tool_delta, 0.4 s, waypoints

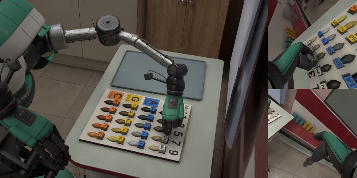R -196 622 549, 0 100 0, 97 0 -26, 96, tips 15 -12 123, 21 106 124, 4 106 125, -13 107 122, -28 104 102. L 147 918 937, 6 99 11, 20 -12 97, 8, tips 17 -31 124, 17 -64 125, 7 -45 63, -10 -43 56, -22 -42 50. Base. Camera 950, 1 62 79, 100 -2 0

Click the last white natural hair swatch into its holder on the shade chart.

R500500500 L499499504514501500492t503479493i502521492m500500500r500500500l501500500 B500500500
